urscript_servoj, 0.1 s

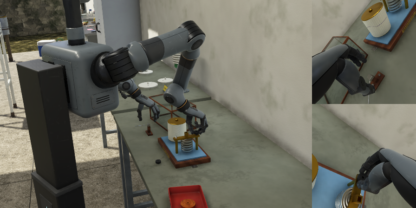R joints 102 36 -128 95 -117 57 -49, 538 -140 130, 1 0 -100, 82 -58 1, 18, tips 16 28 124, 25 63 125, 6 62 125, -13 40 65. L joints 33 66 -60 102 75 -33 -15, 548 224 92, 0 0 -100, -62 78 0, 64, tips 17 -6 124, 27 -87 125, 6 -87 124, -16 -87 121. Torso joints 832. Base. Camera -629 -1216 837, 61 71 -34, 74 -67 -6
servoj([1.7769, 0.6281, -2.2286, 1.6659, -2.0409, 0.9890, -0.8613]) # right
rq_move(207) # right
set_thumb([0.016, 0.028, 0.124]) # right
set_index([0.025, 0.063, 0.125]) # right
set_middle([0.006, 0.062, 0.125]) # right
set_ring([-0.013, 0.040, 0.065]) # right
servoj([0.5759, 1.1532, -1.0398, 1.7797, 1.3161, -0.5745, -0.2661]) # left
rq_move(84) # left
set_thumb([0.017, -0.006, 0.124]) # left
set_index([0.027, -0.087, 0.125]) # left
set_middle([0.006, -0.087, 0.124]) # left
set_ring([-0.016, -0.087, 0.121]) # left
set_torso([0.832])
set_base([0.000, 0.000, 0.0000])

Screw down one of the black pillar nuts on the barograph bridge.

servoj([1.7428, 0.6012, -2.1908, 1.5896, -1.9255, 1.0914, -0.7977]) # right
rq_move(249) # right
set_thumb([0.019, 0.051, 0.117]) # right
set_index([0.024, 0.053, 0.122]) # right
set_middle([0.006, 0.054, 0.121]) # right
set_ring([-0.013, 0.040, 0.062]) # right
servoj([0.5772, 1.1511, -1.0404, 1.7781, 1.3149, -0.5758, -0.2650]) # left
set_thumb([0.016, -0.007, 0.124]) # left
set_ring([-0.016, -0.088, 0.121]) # left
set_base([0.000, 0.000, -0.0001])
